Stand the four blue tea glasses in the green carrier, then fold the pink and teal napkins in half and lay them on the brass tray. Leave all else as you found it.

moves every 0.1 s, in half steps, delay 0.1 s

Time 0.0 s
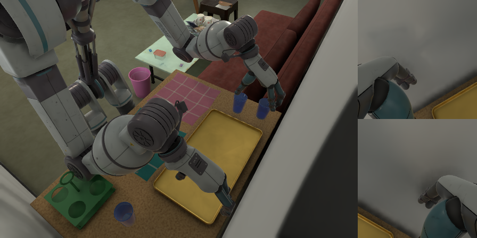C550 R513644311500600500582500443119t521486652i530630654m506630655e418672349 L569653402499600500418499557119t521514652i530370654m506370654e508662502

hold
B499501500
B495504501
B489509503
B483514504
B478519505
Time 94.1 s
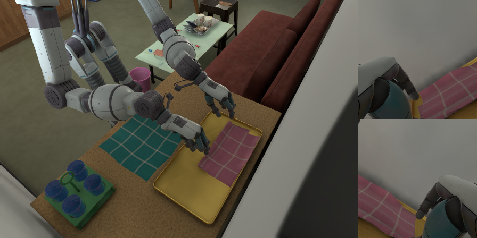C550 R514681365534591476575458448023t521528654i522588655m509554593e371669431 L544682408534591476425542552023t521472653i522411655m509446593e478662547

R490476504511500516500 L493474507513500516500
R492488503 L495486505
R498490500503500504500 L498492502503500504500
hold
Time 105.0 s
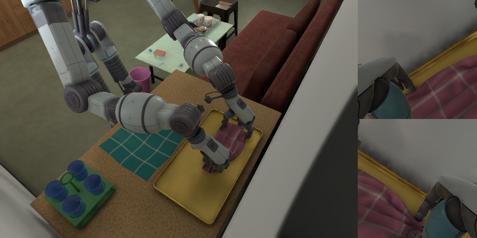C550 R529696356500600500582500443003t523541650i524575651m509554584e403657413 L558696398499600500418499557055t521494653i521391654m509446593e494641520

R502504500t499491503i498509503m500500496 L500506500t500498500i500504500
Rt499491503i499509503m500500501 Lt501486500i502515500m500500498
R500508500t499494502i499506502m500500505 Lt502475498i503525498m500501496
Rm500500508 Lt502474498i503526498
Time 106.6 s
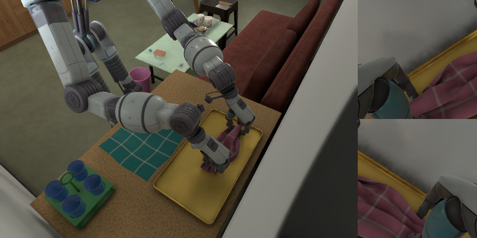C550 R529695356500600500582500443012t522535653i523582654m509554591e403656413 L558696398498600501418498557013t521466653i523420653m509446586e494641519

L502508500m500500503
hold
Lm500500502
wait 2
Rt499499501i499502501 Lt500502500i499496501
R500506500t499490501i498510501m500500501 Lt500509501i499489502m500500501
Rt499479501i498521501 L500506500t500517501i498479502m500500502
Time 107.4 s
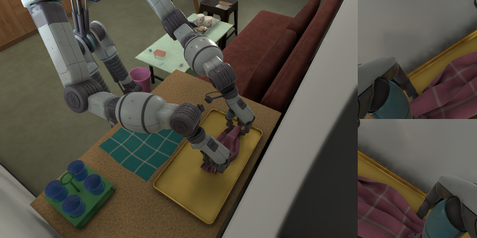C550 R529695356500600500582500443012t522535653i523582654m509554591e403656413 L558696398498600501418498557014t521467653i523420653m509446591e494641520

Rt500474500i499525500m500500502 Lt500520500i498476501
R502508498t500478499i499522499 Li498478500
Rt501484499i500516499 Li499483499
Rt501490499i500510499 L502506500i499488499
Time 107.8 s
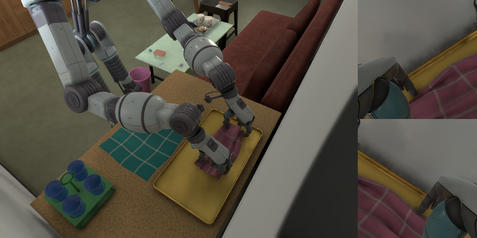C550 R529695356500600500582500443047t521511653i522604655m509554593e403657413 L558696398499600501418498557043t521486653i521400655m509446592e494641520

R500504500500500500500 L500506502500500500500i500492499
Rt500497499i500502500
Rt500500499i500498501 Li500499500
R500504500t500501500i500495501 Li500504501
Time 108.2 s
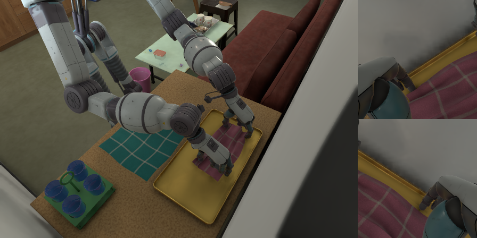C550 R529696356500600500582500443062t522502652i521614654m509554593e403657413 L558696398499600501418499557051t521489653i521388654m509446592e494642520

Rt500504501i500493501 Lt500499501i500503501
Rt500505501i500493500 L500506500t501495500i501507501
Rt500506501i500494500 Lt500489500i501512501m500500497
Rt500505501i500496500 Lt501482499i502519500m500501496
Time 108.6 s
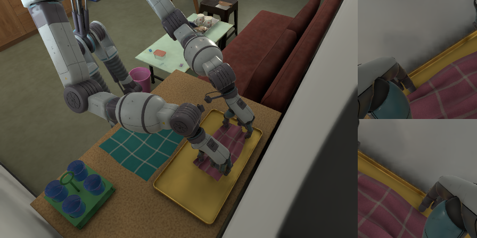C550 R530695356500600500582500443055t522505653i521608655m509554593e403657413 L558696398499600501418499557048t521487653i521391655m509446592e494641520

Rt500504501i500497500 Lt501481498i502520499
Rt500504500i500498500 Lt501488499m500500496
Lt500493499m500500496
Rt500503500 L500506500500500500500t500498500i500504500m500500496
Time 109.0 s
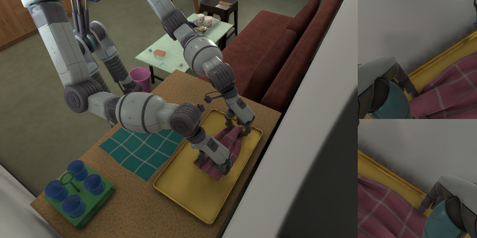C550 R529695356500600500582500443051t521509653i521606654m509554593e403656413 L558696398500600501418499557020t522468652i523410654m509446587e494641520

Ri500500501 Lt499500500i499502500m500500496
Li499501500m500500496
Rt500501500i500501500 Lt500501501m500499498
Lt500502501i500499500m500499501
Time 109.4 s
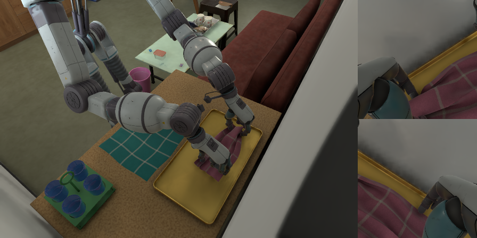C550 R529695356500600500582500443049t521510653i521605655m509554593e403657413 L558696398500600500418500557018t522467652i522411654m509446582e494642521

Rt500499500i500502499 L500506500500500500500m500500504
Lm500500505
R500504500i500502500 Lm500500504
Rt500499500 Lm500500503
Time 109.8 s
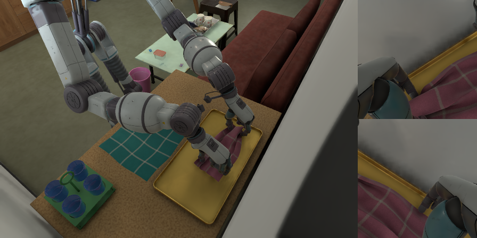C550 R529695356500600500582500443050t521510653i521607654m509554593e403656413 L558696398500600500418500557019t522467652i522410654m509446586e494642521

Rt500499500 Lm500500503
Rt500498500
Lm500500502
L500506502500502502500t500503501
Ri501501500 Lm500500501
L502506500500500500500
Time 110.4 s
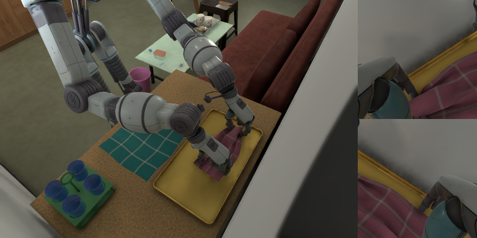C550 R529695356500600500582500443052t521508653i521608655m509554593e403657413 L558696398499600500418499558019t522468653i522410654m509446590e494642521

L500506500m500500501
hold
Rt501499500
Ri500499500
Lt500504501i500497501
Ri499499500 L500506500502500502500t499512501i499491501m500500501
Lt500520500i499485500m500500502
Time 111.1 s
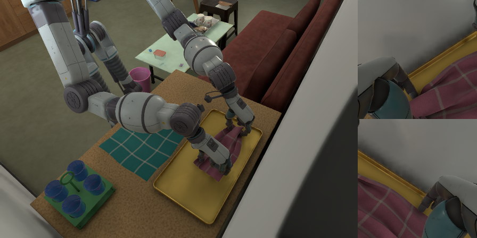C550 R529695356500600500582500443053t522508653i522608655m509554593e403657413 L558696398499600500418499558021t522469653i522409654m509446591e494642521

Lt500520500i499484500
Li500485499
Rt500501500 Li500489500
Li500492500
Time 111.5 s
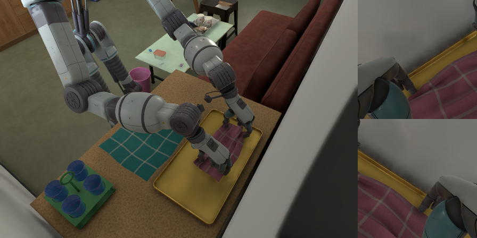C550 R529695356500600500582500443053t522508653i521608655m509554593e403657413 L558696398499600501418499558049t521490654i521395654m509446593e494641520

Ri500499500 Li500495500
L500504500500500500500
Lt500498500i501500500
Lt500493500i500508501m500500498
Lt501487500i501515501m500501496
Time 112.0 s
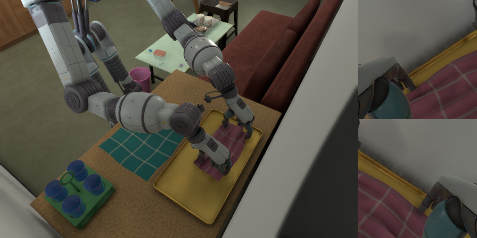C550 R529695356500600500582500443053t522508653i521608654m509554593e403657413 L558696398499600501418499558054t521491654i521387654m509446593e494641520

Lt501484499i501518500
Lm500500496
Lt500493499i501509499m500500496
Ri501500501 Lt500496499i500506499m500500496
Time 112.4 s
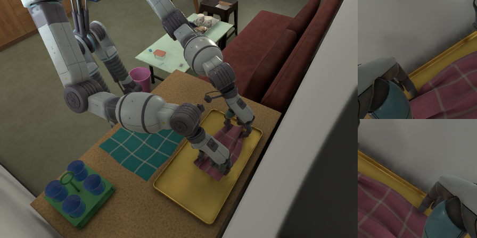C550 R529695356500600500582500443053t522508653i521608654m509554593e403657413 L558696398499600501418499558034t522478653i522401655m509447589e494641520

Rt499501500 Lt500498500i500504500m500500496
Li499502500m500500496
Ri501502500 Lm500499498
R502496500t500504500i500498500m500500499 L500498502t499503501i499499501m500499500
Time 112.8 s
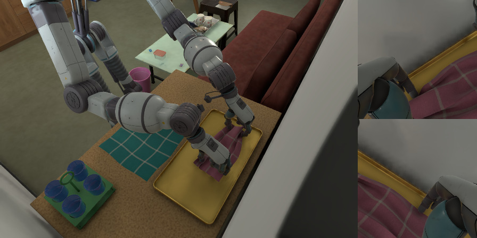C550 R529695356500600500582500443052t521508653i521607655m509554593e403657413 L558696398499600500418499558026t522473652i522407654m509446584e494642521

R502484500t501509500i501493500m500500496 L500484502t499511501i499491501m500500505
R500468498t501514500i501488500 L500468502500500500500t500519501i500484501m500500508
R493458495500500498500t500497500i499502499m500500501 L501458506498500498500t500519500i500484500m500499508
R482460491497500496500 L501462518497498494500m500500506
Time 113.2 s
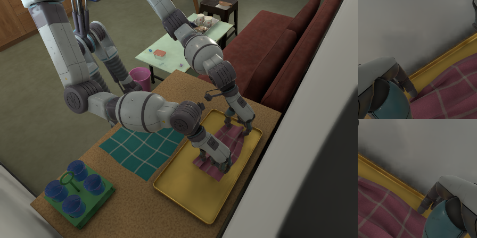C550 R530692356500600500582500443041t522516653i522601655m509554590e403656412 L558693398499600500418499558040t521482654i521399655m509446587e495641521

R474468488494500491500 L501468530494498491500i500496499
R474476488494500489500 L501474532492500489500
R476482488494500491500i500501500 L503482528492500489500
R484486491495500495500t500499500 L503488516
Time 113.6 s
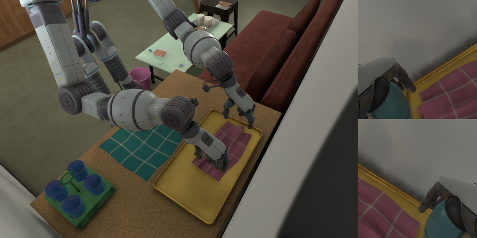C550 R525685353506600497582493443051t521509653i521607654m509554593e397657411 L558685403505600496418506557057t521495653i521389655m509446593e495645529

L501498508
L500502500500500500500
hold
hold
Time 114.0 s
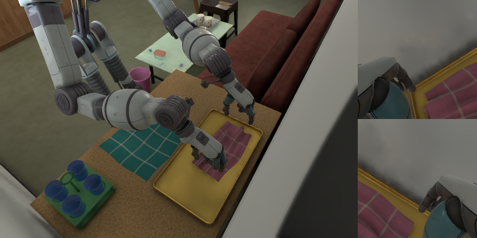C550 R523683352508599494582490443052t521508653i521607654m509554593e394657411 L559684405508599494418510557057t521495653i521389654m509446593e495646532

L500498500
hold
L500498500
hold
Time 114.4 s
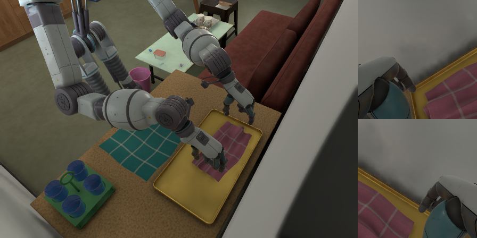C550 R523683352508599494582490443052t521508653i521607654m509554593e394657411 L559684405508599494418510557057t521495653i521389654m509446593e495646532

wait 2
Lt501500500i500499500
Lt524493501i501487498m499499509
Lt556459493i506465489m497482542
Lt569427472i510450478m496427561
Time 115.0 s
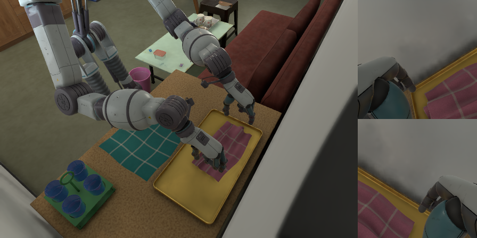C550 R523683352508599494582490443052t521508653i521607654m509554593e394657411 L559683405508599494418510557058t526495654i521386654m509446595e495646532

Lt546405450i512455475m498375529
Lt500411444i510472481m500387496
Lt481443461i507488490m502436475
Lt482475484i503494494
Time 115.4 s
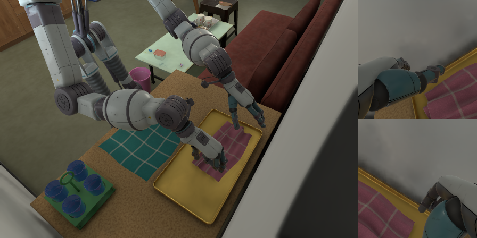C550 R523683352508600494582490443052t521508653i521607654m509554593e394657411 L559683405508599494418510557047t596400610i534333629m505333645e495646532

Lt493498501i496512511m500510507
Lt495518513i489550530m499557523
Lt484535516i489591531m500610500
Lt470550509i495592517m502612454
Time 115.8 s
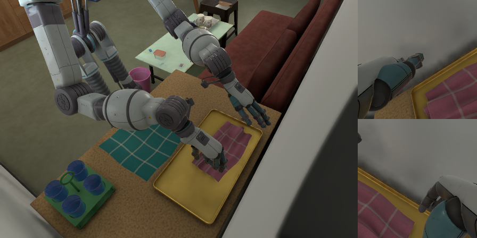C550 R523683352508600494582490443052t521508653i521607654m509554593e394658411 L559683405508599494418510557021t576380599i532342639m506334645e495646532

Lt461552495i500565500m503570443
Lt471538494i501530495m502522461
Lt484520493i500512497
Lt491505495i501506498m500501493
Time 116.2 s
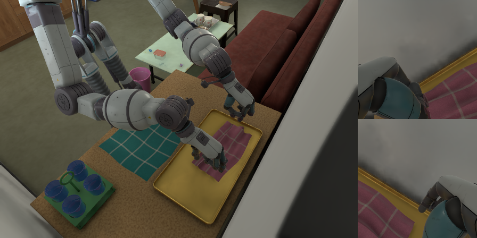C550 R523683352508600494582490443052t521508653i521607654m509554593e394658411 L559683405508599494418510557000t540439607i525436655m508445600e495646532

R500502502t500502500i500497500 L502502498t497502497i501506498
R499506508502500502500t500505500i500494500 L507504491502500502500t498502498i500502499
R500510514503500506500t500509500i500491500 L511508484503500504500t498501498i499498501
R501514518503500508500t500511500i500489500 L518512477503500504500t498500498i499498501
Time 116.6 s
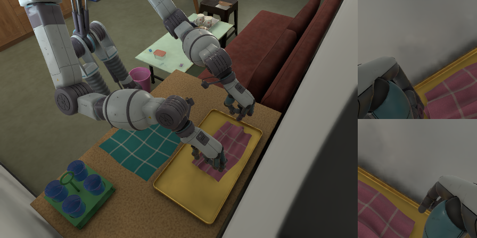C550 R523683353508600495582491443049t521510653i521605654m509554593e394658411 L560684405508600495418509557000t531445602i526441653m508446593e495646531

R501516520505500507500t500511500i501489500 L520516476503500504500i500500501
R502516522505500507500t500510500i500495500 L522512472503500506500
R501514520505500505500t500502500i500495500 L520512474503500506500
R501518516505500505500t500502500 L520512474503500504500e512468463
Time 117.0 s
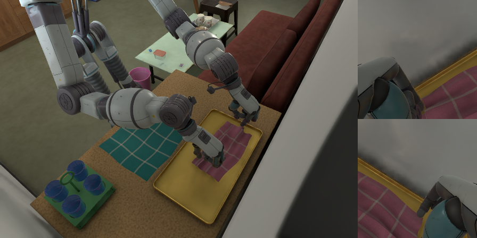C550 R523686357503600498582497443031t521522653i522593654m509554593e396658412 L563687400504600497418505557000t529445600i526440653m508446593e497641523

R500520512503500506500i500497500 L518516475503500504500e519462468
R502520510t501511498i502489498m500500497 L516516477503500504500e520462472
R501520506t500502500i500499500m499500500 L513518484503500504500e514470477
R500518502t501506499i501495499m500500499 L509520490e510482486
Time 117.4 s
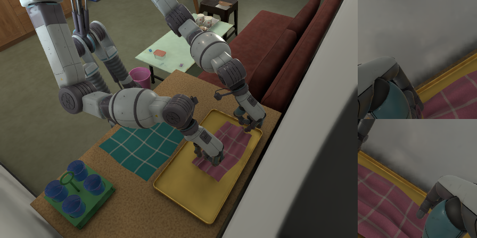C550 R523690360499600500582501443025t521526653i522588654m509554592e397658414 L567690394501600500418501557000t529445600i526440653m508446593e500633516

R500512500t500496501i499506501m500500502 L505516495e510488496
R500512502 L502518498e508492501
R500512502 L500516500e509494503
R500508500 L500510500e509492505
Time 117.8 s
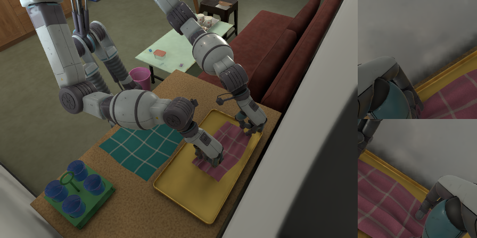C550 R523693360499600500582501443022t522528653i523587654m509554592e397659415 L568693393500600501418500557000t529445600i526440653m508446593e502630514

R500506500 L500506502e509492505
L500504500
R498502500
hold
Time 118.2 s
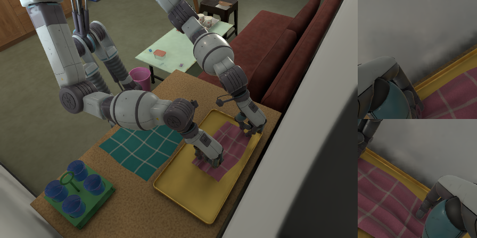C550 R524695361499600500582501443026t522526653i522590655m509554593e397659415 L569696393500600500418500557000t529445600i526440653m508446593e503628514

hold
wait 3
L500502500
hold
hold
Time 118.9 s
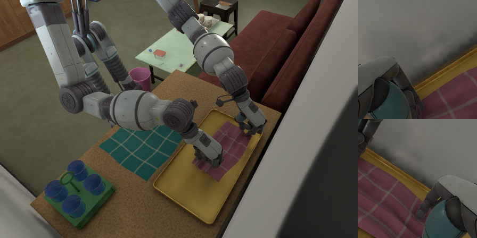C550 R523695360499600500582501443026t522526653i522590655m509554593e397659415 L569696393500600500418500557000t529445600i526440653m508446593e503629514

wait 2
R500502500
L500502500
R500504500 L500504500
L500504500
hold
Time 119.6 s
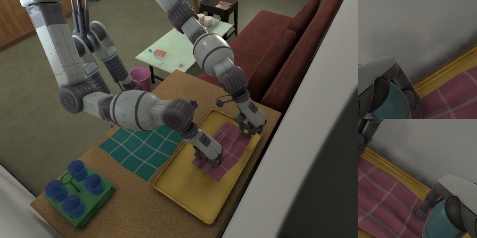C550 R523695360500600500582500443026t522526653i522590654m509554593e397659415 L568696393500600500418500557000t529445600i526440653m508446593e503629514

L500502500i499496502
hold
Li499497501
Li500499500
Rt499500500 L502504500i500501500
L500504500i500499500
L496504503
